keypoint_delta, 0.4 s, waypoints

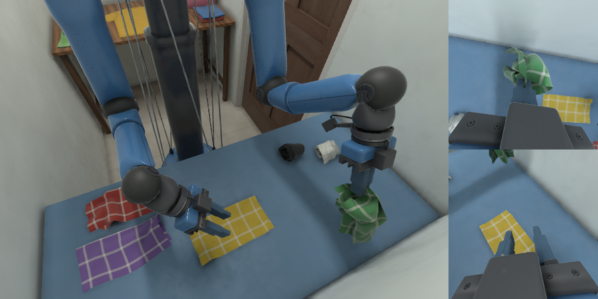R 11 541 183, 74 66 -12, -6 -11 -99, 36. L 315 438 230, 16 90 -41, -92 -2 -40, 2. Base. Camera 1444, 2 79 61, 100 -2 0

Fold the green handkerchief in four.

R506515512528463497521470497 L466451494509490485502490480 B500500500
